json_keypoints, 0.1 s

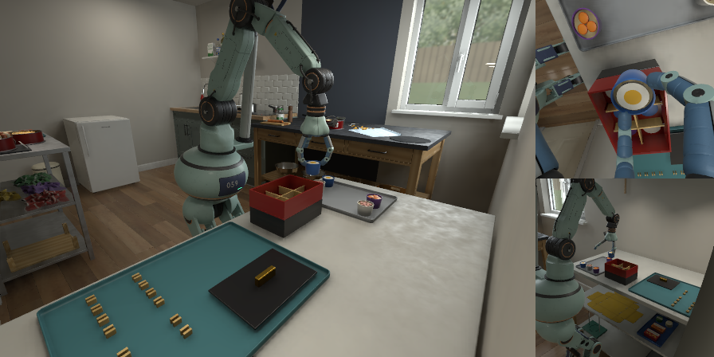R 411 55 967, -5 6 -100, 73 -68 -8, 106, tips 0 -111 126, 31 18 147, -31 18 147. Base. Camera 882 -679 1194, -64 69 -33, 73 68 0
{"arm": {"points": [417.5, 47.9, 1086.2, 365.4, 98.4, 971.6, 457.2, 12.3, 961.6], "thumb": [0.0, -111.3, 126.3], "index": [31.4, 18.1, 147.2], "middle": [-31.1, 18.0, 147.2]}, "base": [0.0, 0.0, 0.000]}

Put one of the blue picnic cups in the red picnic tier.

{"arm": {"points": [397.7, -0.1, 1092.2, 349.9, 44.5, 977.3, 430.5, -31.4, 967.9], "thumb": [0.0, -112.0, 126.2], "index": [20.4, 17.0, 145.0], "middle": [-20.0, 16.8, 145.0]}, "base": [0.0, -0.2, 0.000]}
